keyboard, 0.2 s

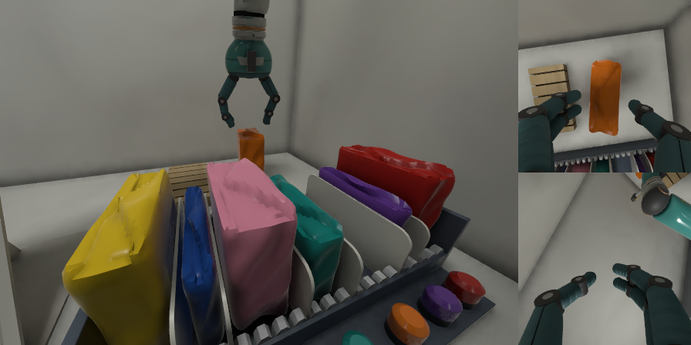R 94 -441 353, -52 50 69, -59 37 -72, 23, tips 0 -21 145, 12 19 146, -12 20 147. L -24 49 420, -4 97 25, 99 0 17, 67, tips 0 43 146, 12 -41 146, -12 -41 146. Base. Head -5 24. Camera 204, 0 41 91, 100 0 0

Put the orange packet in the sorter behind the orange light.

L> f19 w2
